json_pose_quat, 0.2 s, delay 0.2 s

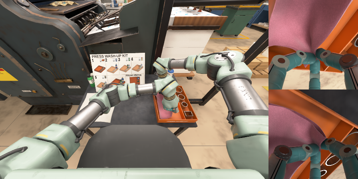R 580 -248 68, -1 -36 -93, 0 -93 36, 5, tips 0 2 140, 11 10 148, -10 11 148. L 400 -247 70, -2 -36 -93, 87 -47 17, 3, tips 0 12 147, 3 -3 141, -12 -4 148. Base. Head 0 48. Camera 105 -2 600, 66 0 -75, 0 -100 0
{"right": {"position": [0.580, -0.248, 0.068], "rotation": [0.185, 0.983, -0.001, -0.002], "gripper": 0.005, "thumb": [0.000, 0.002, 0.140], "index": [0.011, 0.010, 0.148], "middle": [-0.010, 0.011, 0.148]}, "left": {"position": [0.400, -0.247, 0.070], "rotation": [0.157, 0.852, 0.489, -0.100], "gripper": 0.003, "thumb": [0.000, 0.012, 0.147], "index": [0.003, -0.003, 0.141], "middle": [-0.012, -0.004, 0.148]}, "base": [0.000, 0.000, 0.000], "head": [0.001, 0.839]}

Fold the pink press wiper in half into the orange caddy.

{"right": {"position": [0.582, -0.281, 0.041], "rotation": [0.205, 0.979, -0.001, -0.002], "gripper": 0.004, "thumb": [0.000, 0.009, 0.135], "index": [0.009, 0.005, 0.147], "middle": [-0.009, 0.005, 0.147]}, "left": {"position": [0.401, -0.280, 0.043], "rotation": [0.174, 0.849, 0.487, -0.109], "gripper": 0.001, "thumb": [0.000, 0.010, 0.146], "index": [-0.005, 0.002, 0.136], "middle": [-0.008, -0.005, 0.147]}, "head": [0.001, 0.838]}
